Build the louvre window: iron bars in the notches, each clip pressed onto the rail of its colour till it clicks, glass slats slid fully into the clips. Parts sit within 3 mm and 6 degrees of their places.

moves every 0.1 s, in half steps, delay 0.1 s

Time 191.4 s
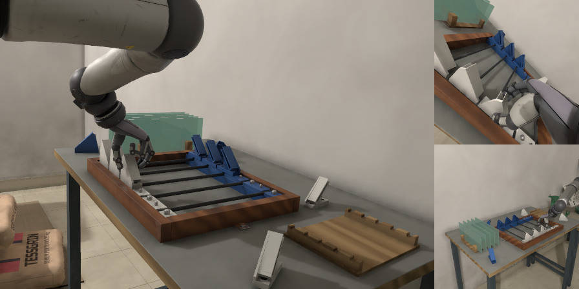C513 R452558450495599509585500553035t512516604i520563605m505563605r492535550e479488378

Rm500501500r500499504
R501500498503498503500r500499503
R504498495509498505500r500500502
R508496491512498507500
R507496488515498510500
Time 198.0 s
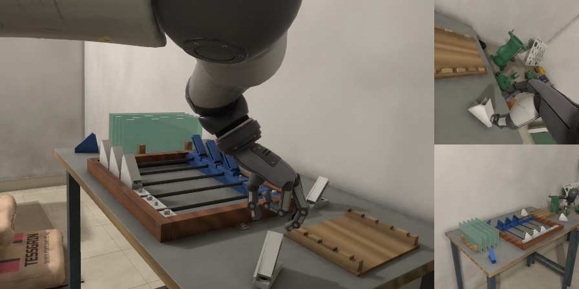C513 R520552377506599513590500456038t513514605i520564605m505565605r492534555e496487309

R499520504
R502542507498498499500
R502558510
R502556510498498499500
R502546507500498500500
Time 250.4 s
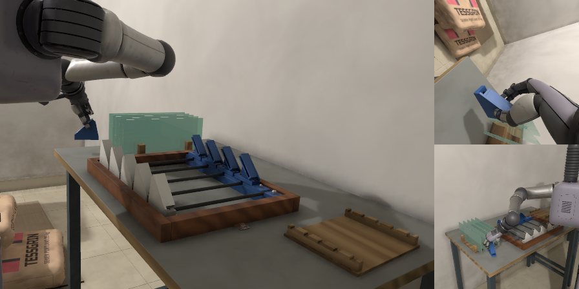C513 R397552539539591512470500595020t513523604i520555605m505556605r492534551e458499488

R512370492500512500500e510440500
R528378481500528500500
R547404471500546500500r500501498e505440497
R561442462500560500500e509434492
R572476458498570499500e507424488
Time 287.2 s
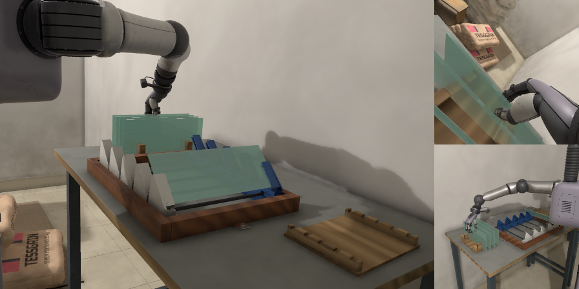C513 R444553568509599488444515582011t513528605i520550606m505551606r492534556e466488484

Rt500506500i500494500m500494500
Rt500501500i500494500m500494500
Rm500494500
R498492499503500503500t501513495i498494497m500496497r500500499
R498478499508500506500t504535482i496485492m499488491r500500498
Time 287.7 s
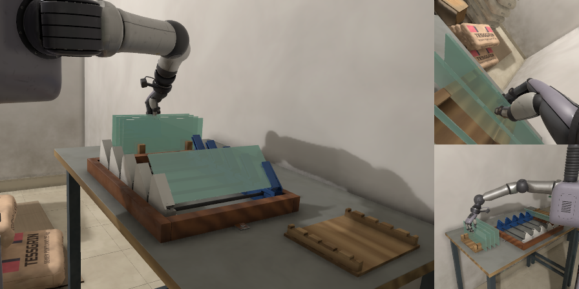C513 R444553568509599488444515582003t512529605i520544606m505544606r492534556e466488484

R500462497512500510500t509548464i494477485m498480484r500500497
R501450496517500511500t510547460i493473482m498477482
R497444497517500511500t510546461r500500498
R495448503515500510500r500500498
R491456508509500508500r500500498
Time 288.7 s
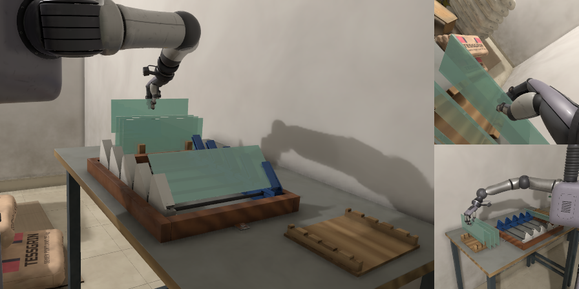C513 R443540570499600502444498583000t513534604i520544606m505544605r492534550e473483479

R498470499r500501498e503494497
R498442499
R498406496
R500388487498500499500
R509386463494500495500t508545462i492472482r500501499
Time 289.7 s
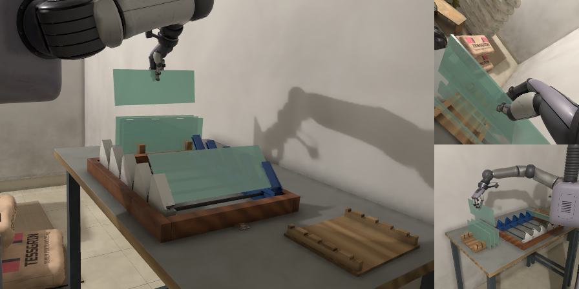C513 R449515552507599491444511582000t513534604i520544606m505545605r492536547e480466468

R542524377477500481500
R541526376477498481500
R541526376474498481500
R541526376474500481500e531492427
R541526376474500481500e531502427
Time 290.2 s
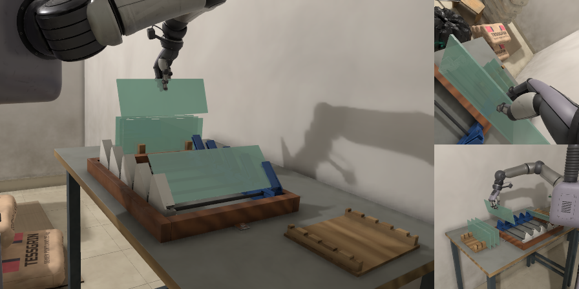C513 R460521522522594472447535577000t513534604i520544606m505545605r492536547e490460448

R541526376475500483500e526502426
R542526377475498483500e522504425
R541526379475498483500
R540528378475498483500
R539526382475500483500
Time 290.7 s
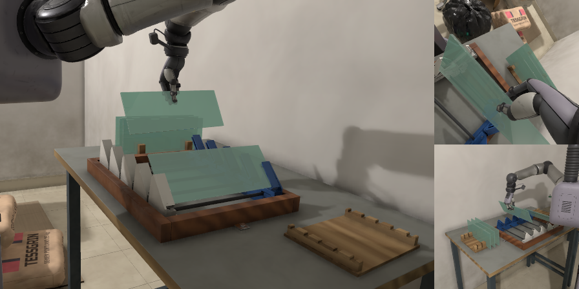C513 R469526497532585458451553570000t513534604i520544606m505545605r492536547e494461434

R535526392478500482500
R531526404480500484500
R523530424484498487500e509530451
R518530443486500492500
R510528465491500495500
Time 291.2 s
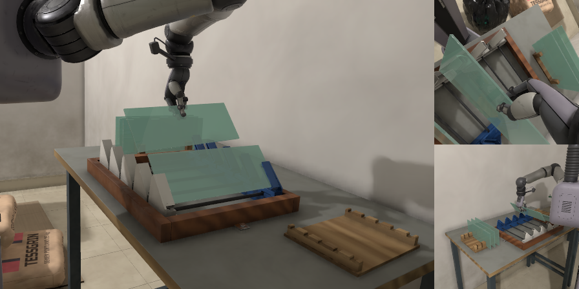C513 R477532475541574447458567561000t513534604i520544606m505545605r492536547e497465419

R504520483t509545463i492471481m498477483r500501500
R498512496
R497504500
hold
hold
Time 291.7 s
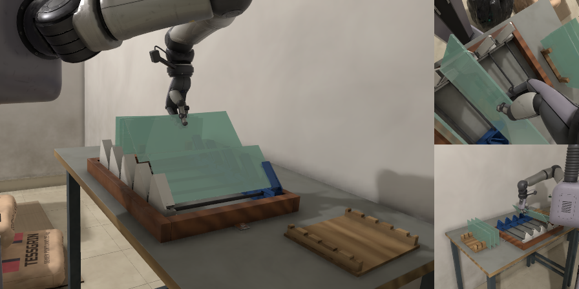C513 R478536471542572445459569559000t513534604i520544606m505545605r492537547e497468417

hold
R497500500497500497500
R498502499495502496500
R500504497495502496500
R501506493
R502506491
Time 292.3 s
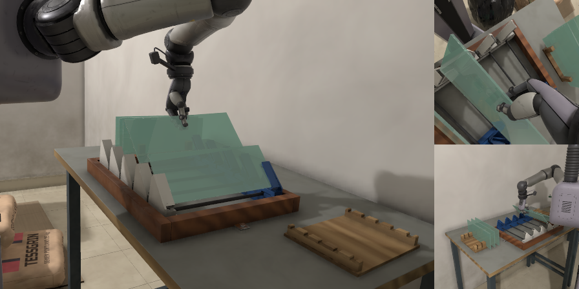C513 R478537471543570443460571558000t513534604i520544606m505545605r492537547e497468418

R500506490498500499500
R498504493
R495504493497502500500
R498504496
R501504496499504502500
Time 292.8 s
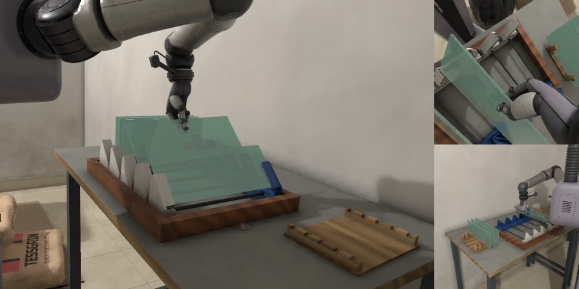C513 R479539469542570442461572557000t513534604i520544606m505545605r492537547e498469417

R504504495497504503500
R505504497
R507504498497502503500
R507504498499502502500t508544464i492471480m498477484
R504502498499502502500
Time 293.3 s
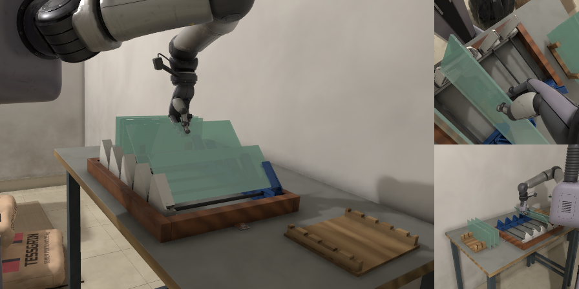C513 R480541468539570440460571558000t513534604i520544606m505545605r492537547e498470416

hold
hold
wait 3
R496496502
hold
hold
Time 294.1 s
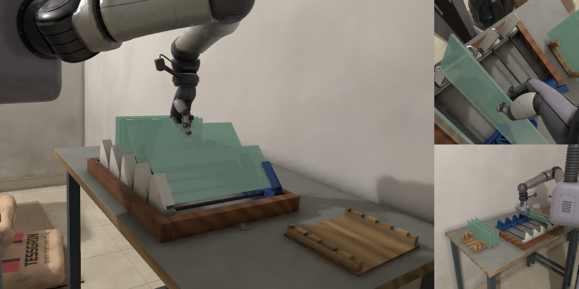C513 R481541468539570440460571558000t513534604i520544606m505545605r492537547e498471415

hold
R502508494
R508516486
R512524479
R513526477
R513526477
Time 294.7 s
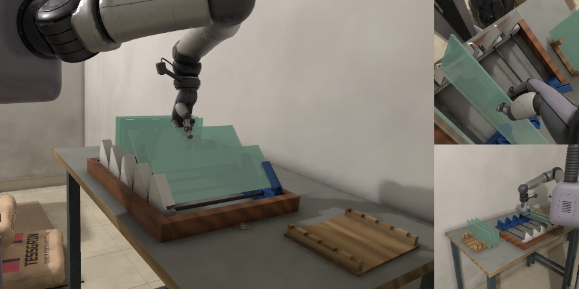C513 R482544466538570440460571558000t513534604i520544606m505545605r492537547e498473413

R512524479
R509520482
R507516485
R505510491
R504506495
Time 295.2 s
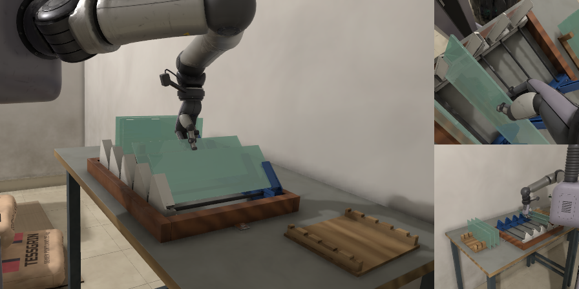C513 R485549461539570440460571558000t513534604i520544606m505544605r492537547e498477408

R501504498
hold
hold
R498500499t505537476i494477486m498482488
Rt501514495i498491497m500494497
Rt500499500i500501500m500501500
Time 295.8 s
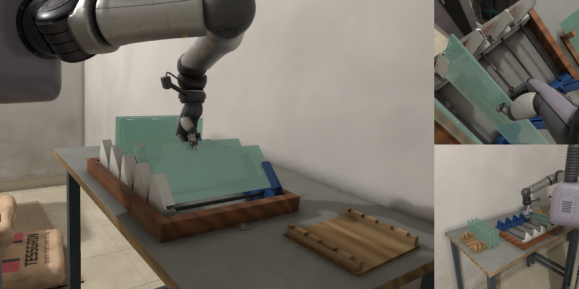C513 R486550460539570440460571558000t513533604i520544606m505544605r492537547e498478407

Rt500498500i500502500m500502500
Rt500498500i500503500m500503500
Rt500497500i500504500m500504500
Rt500494500i500507499m499507500r500499504
Rt500495500i500505499m499505500r500497505
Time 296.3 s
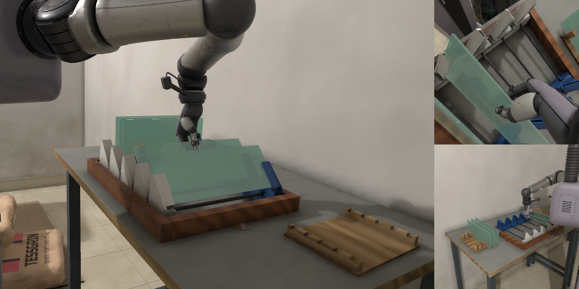C513 R486550460539570440460572557007t513529604i520549606m506549605r492537547e498478407

Rt500498500i500503500r500498505
Rr500499505
R497498503r500500505
R490486512r500499504
R483472525m501500500r500500503
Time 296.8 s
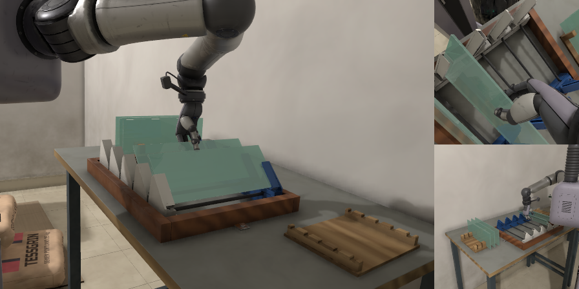C513 R486550460539570440460572557014t513526604i520553606m505553605r492534554e498477408

R475456534
R472448541r500501500e501470537
R469448557505500504500r500500499
R467454573511500506500
R462466595515500510500
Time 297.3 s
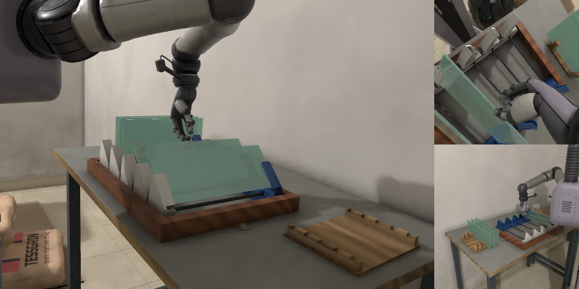C513 R480541470538571441459570559014t513526604i520553606m506553605r492534556e498471415

R459478608517500511500
R457488617518500512500
R456492619520500514500e488492585
R456492619523500513500
R457492617523500513500
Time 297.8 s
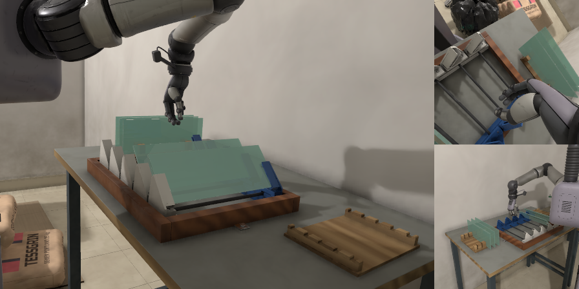C513 R472537494531581451454558567014t513526604i520553606m506553605r492534555e496465434

R457492617521500512500
R457492617521500512500
R456494619520500514500e474516574
R457494617521500512500e472522573
R455494616521500512500
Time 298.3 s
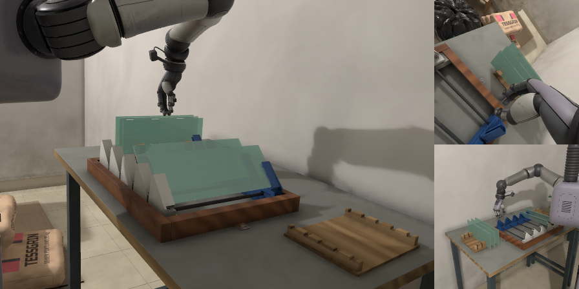C513 R462536521523591464449542575014t513526604i520553606m506553605r492534555e491465452

R457492614521498512500
R457492614521498512500
R459494611521500512500
R462498601520500511500
R468502587515500510500
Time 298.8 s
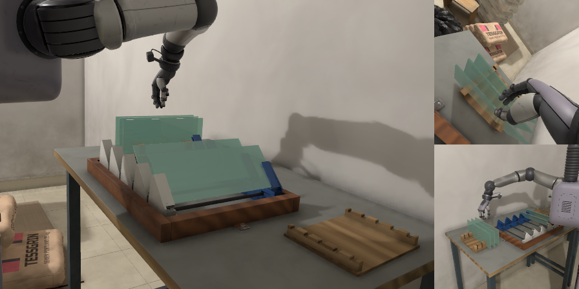C513 R453535547514597479446525580014t513526604i520553606m506553605r492534555e482471468

R473508568512500507500
R480514551511500506500e475534531
R488516531
R494516513
R497510503
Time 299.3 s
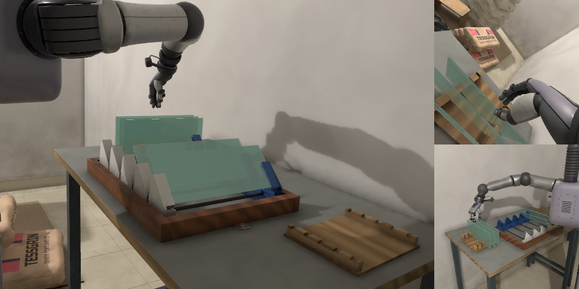C513 R448537561509599486444516581014t513526604i520553606m506553605r492534555e475478477

R497504500
hold
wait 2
R498516499
R498534499
R500550500502500501500
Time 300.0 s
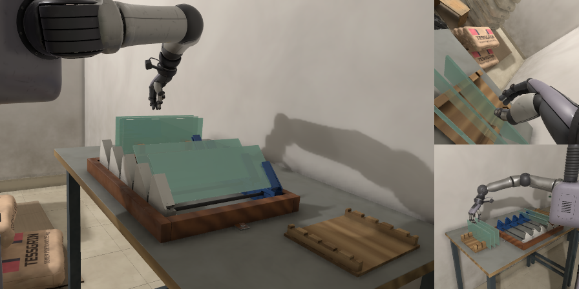C513 R448540561509599487444516581014t513526604i520553606m506553605r492534555e474480478

R500554500
R500550500
R498542499
R498530499
R498522499
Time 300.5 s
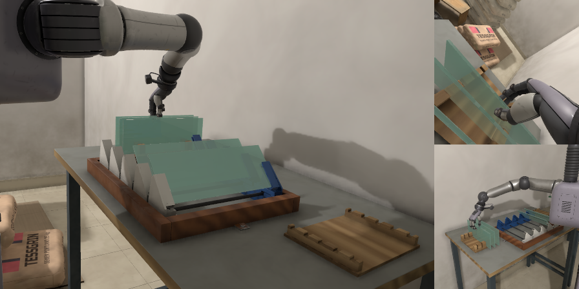C513 R448550561509599487444515582014t513526604i520553606m506553605r492534555e474484479

hold
hold
hold
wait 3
Rt500504500i500495500m500496500
Rt500505500i500494500m500495500
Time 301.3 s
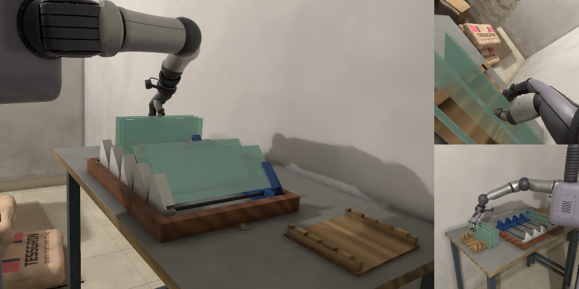C513 R449553561509599487444515582014t513526604i520553606m506553605r492534555e474486479

Rt500505500i500494500
Rt500499500i500493500m500495500
Rt500499499i500494499m500495500
Rm500495500
Rt501511497i498494498m499496498
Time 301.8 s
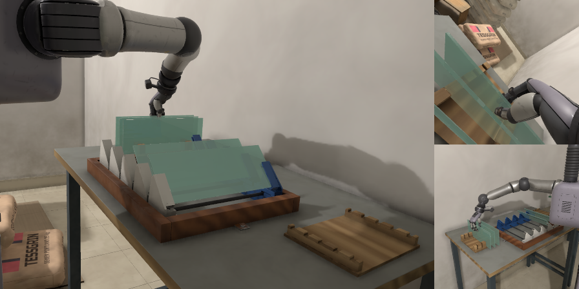C513 R449553561509599487444515582004t513528604i521544606m506545605r492534555e474486479

Rt504532485i495485493m498488492r500500498
Rt508545469i492477486m498481485
Rt509546463i491474483m497479484r500500498
R498496499t509546463i491473483m497478484r500500498
R500484497506500502500r500500498
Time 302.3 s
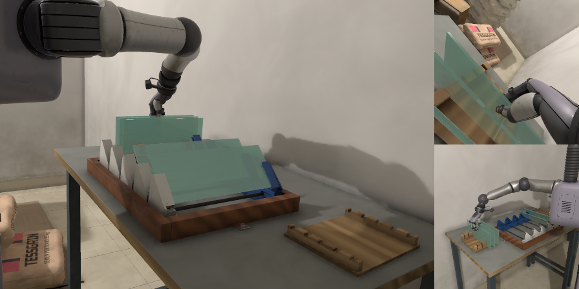C513 R448553561508599488444515582000t513532604i520542605m505543604r492534553e474486479

R500468497512500507500i491473483r500500498
R501454496517500511500i491472482m498478483r500500498e533490472
R499446494517500511500e532488470
R496446499515500510500r500500498e522490482
R492450507512500507500
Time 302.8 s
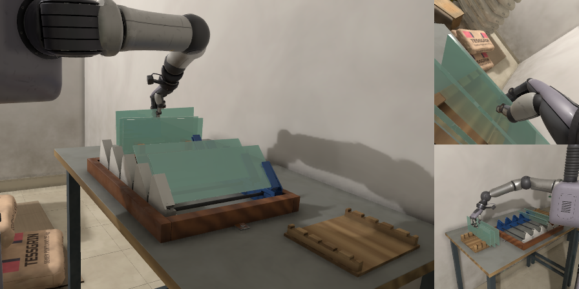C513 R449546561502600497444504583000t513532603i520543606m505543604r492534550e479484475

R490462510508500506500r500501498
R491474508
R493484505
hold
Rt509544464r500501499
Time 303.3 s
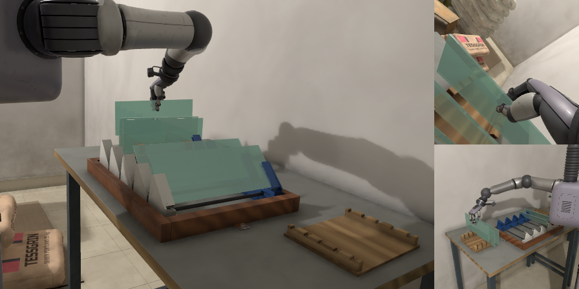C513 R447540563499600502444498583000t513532603i520543606m505543604r492535548e480483473

hold
hold
hold
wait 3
R498472496
R498444496
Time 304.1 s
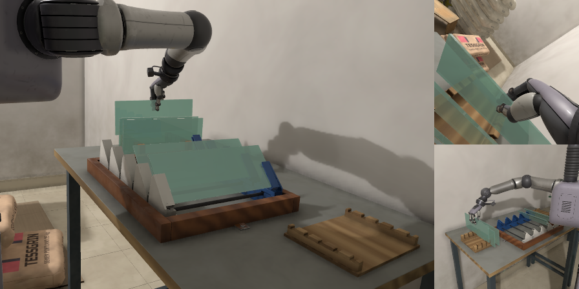C513 R447540563499600502444498583000t513532603i520543606m505543604r492536547e480482474

R499408494
R500390487498500499500
R506388464492500494500e508442478
R513404436484500487500
R523444408478500482500
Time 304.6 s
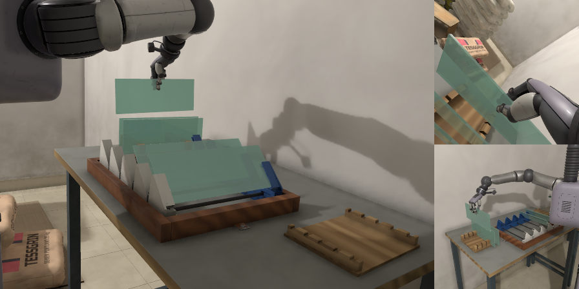C513 R448520559501600499444501583000t513533603i520543606m505543604r492536547e481473471

R528484389474500479500
R530514380469500478500
R530528377469500478500t508544465i490472481e529478441
R530532377469500478500
R530534377469500478500
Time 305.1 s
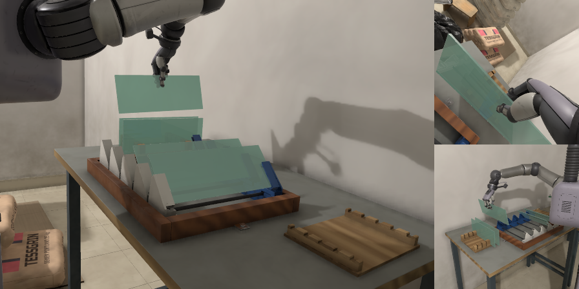C513 R455519534516596479446526580000t512532603i520543606m505543604r492536547e486463458

R530534377469500478500
R530534377468500476500
R528534379469500478500e517496450
R527534383469500478500
R524534394472500480500
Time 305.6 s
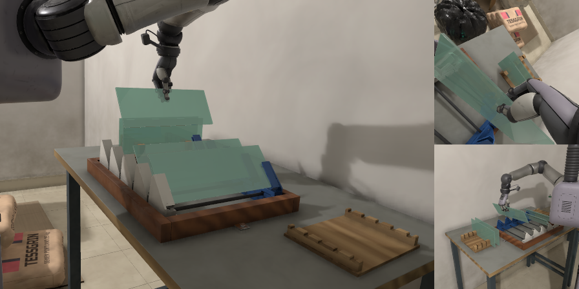C513 R462527507531585459453552571000t512533603i521542605m505544604r492536547e491460445

R521534407477498481500
R516534426481498485500
R511532445484500487500
R506528467
R501522483
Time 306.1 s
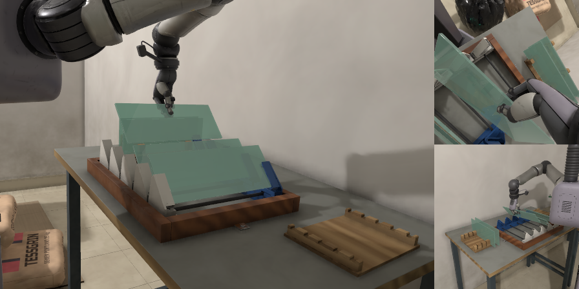C513 R467535488541573446460568561000t511533603i521542605m505544604r492536547e494461438

hold
hold
R497498500
hold
hold
R497498500500502497500
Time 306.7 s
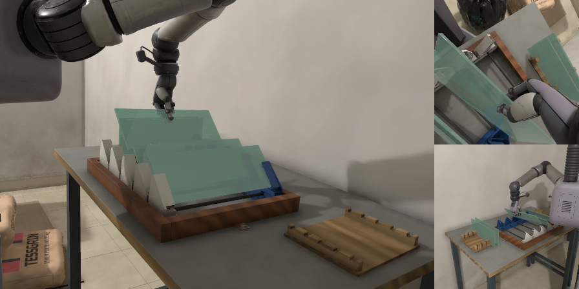C513 R467537487541573446460568561000t511533603i521542605m505544605r492536547e494461438

R497498500501504496500
R497500500499506494500
R496500502501506493500t510544465i490472481m498476482
R496500502501506493500e502504504
R497498500502506494500
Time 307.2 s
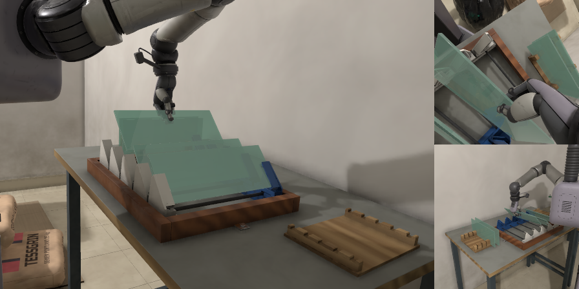C513 R467537487542572445464569563000t511533603i520542605m505544605r492536547e493461439

R498500499502504494500
R498502496501504496500
R499504494
R501506493
R499506492
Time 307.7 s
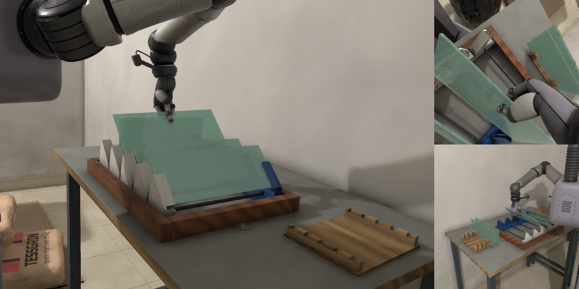C513 R468538487542571444468570565000t512533603i520542605m505544605r492536547e494462439

R498506490
R498504493500502500500
R499504494499504502500
R504504495497504503500
R505504497497504503500
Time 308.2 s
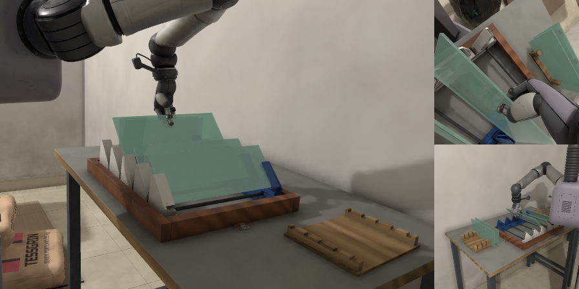C513 R468540485541572443469569565000t512533603i520542605m505544605r492536547e494463437

R507504495497504503500
R505504497
R504502498
hold
hold
